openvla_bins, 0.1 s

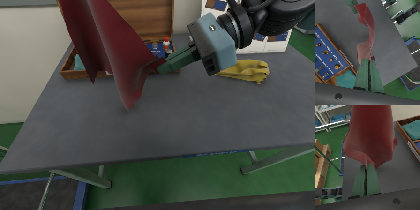R 13 -79 279, -86 36 37, -7 -80 59, 2. L -119 -190 184, 10 64 76, -67 61 -43, 2. Base. Head -4 53. Camera 354, 0 -60 -80

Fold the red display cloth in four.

132 126 125 129 133 124 0 127 131 128 123 125 119 5 128 128 128 128 128
